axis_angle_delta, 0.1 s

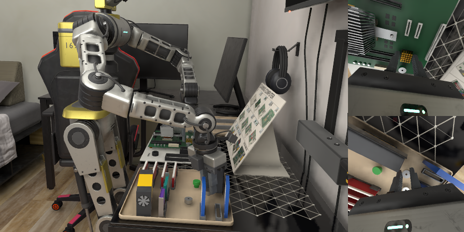R 444 -415 803, 13 11 -98, 64 -77 0, 20. L 374 28 799, 0 0 -100, 100 -2 0, 34. Base. Camera 392 -1267 1228, -6 97 -25, 100 7 2

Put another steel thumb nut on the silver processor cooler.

right position: -1.1 2.7 2.2; rotation: -0.13 0.03 0.99 4.4; gripper: 0.0
left position: 0.0 0.1 2.1; rotation: -0.07 -0.04 -1.00 0.3; gripper: 3.9
base: 0.0 0.0 0.0
